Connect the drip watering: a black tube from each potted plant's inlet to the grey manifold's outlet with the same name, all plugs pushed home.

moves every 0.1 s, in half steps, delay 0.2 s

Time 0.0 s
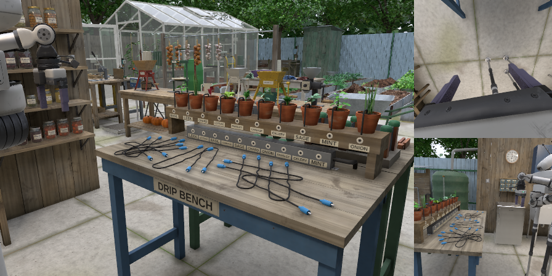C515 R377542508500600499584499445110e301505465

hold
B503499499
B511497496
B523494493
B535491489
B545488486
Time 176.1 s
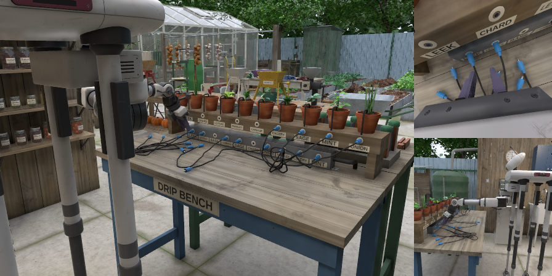C515 R478590629540587530560501420031e393535547

R505522412500558500500
R504522436500542500500
R503520460498526500500
R501512482498512500500
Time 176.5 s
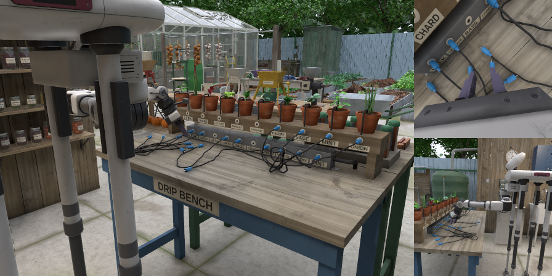C515 R478593609549586510520501402031e385541541

hold
hold
R500500500
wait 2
R506514500500498500500
R512528500500496500500
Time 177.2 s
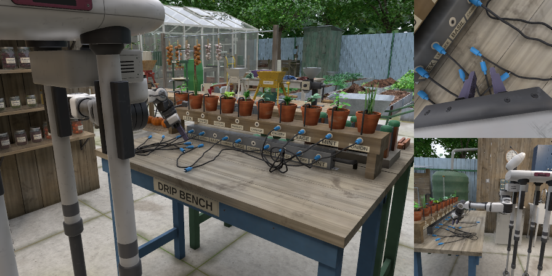C515 R479595606550587506512500401031e384544540

R516542502500494500500
R516546502e510512508
R514538502500498500500e510510508
R510524502
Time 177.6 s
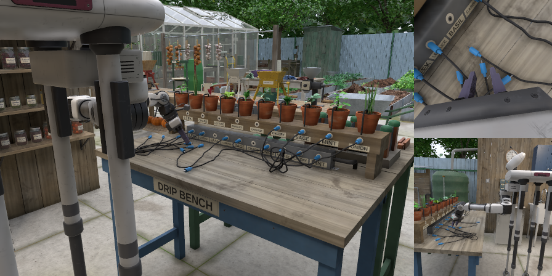C515 R481601606550587507514500401031e385547540

R504512500
R500504500
hold
R500500500500500500469
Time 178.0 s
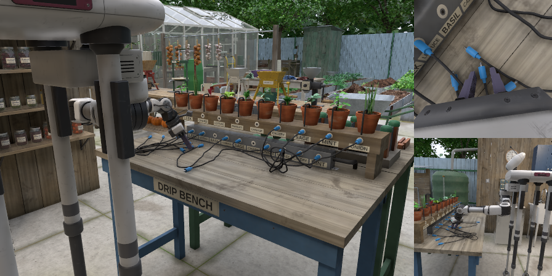C515 R483606606550587507515500401031e387548542

hold
hold
hold
hold
hold
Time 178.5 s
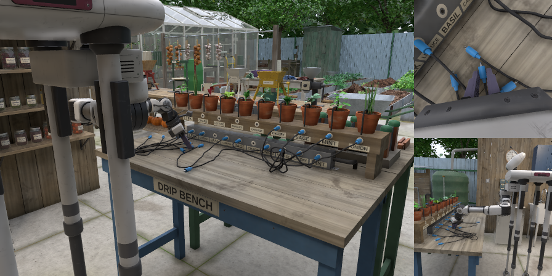C515 R483606606550587507515500401014e386548541

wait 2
R500490500
R502478498500498500500
R512460492500494500500
R528446483500490500500
R551442470500482500500e510448512
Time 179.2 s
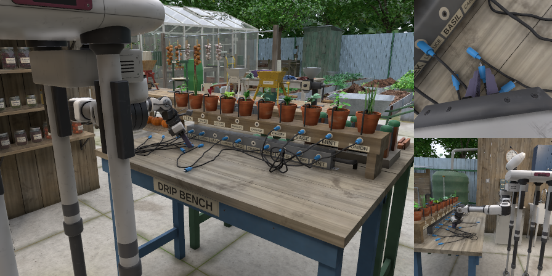C515 R483604606549587508516500401013e386547541

R575448456500476500500
R592462443500470500500
R600480437500466500500e547454533
R604492435500464498500e567454540
